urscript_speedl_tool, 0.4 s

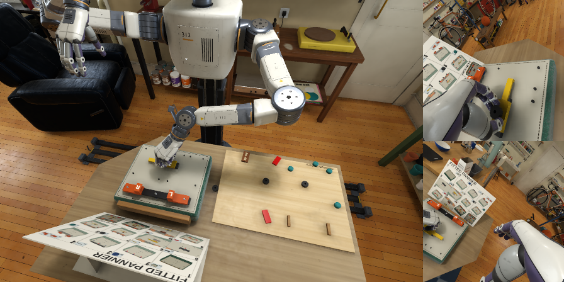R -370 322 571, 0 100 0, -21 0 -98, 96, tips 15 -12 123, 21 106 124, 4 106 125, -13 107 122, -28 104 102. L -178 668 433, 0 100 -1, 83 1 56, 21, tips 15 -29 124, 24 -65 126, 6 -64 125, -10 -43 56, -22 -41 51. Base. Camera 772, 0 78 62, 100 1 0

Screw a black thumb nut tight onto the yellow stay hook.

speedl(in_tool([0.000, 0.000, 0.000, 0.00, 0.00, 0.00]), a=5) # right
rq_move(0) # right
set_thumb([0.000, 0.000, 0.000]) # right
set_index([0.000, 0.000, 0.000]) # right
set_middle([0.000, 0.000, 0.000]) # right
set_ring([0.000, 0.000, 0.000]) # right
set_little([0.000, 0.000, 0.000]) # right
speedl(in_tool([-0.026, 0.032, -0.004, -0.03, 0.02, 0.02]), a=5) # left
rq_move(184) # left
set_thumb([0.001, 0.017, 0.001]) # left
set_index([-0.001, -0.013, 0.001]) # left
set_middle([0.000, -0.011, 0.001]) # left
set_ring([0.000, 0.000, 0.000]) # left
set_little([0.000, 0.000, 0.000]) # left
set_base([0.000, 0.000, 0.000])
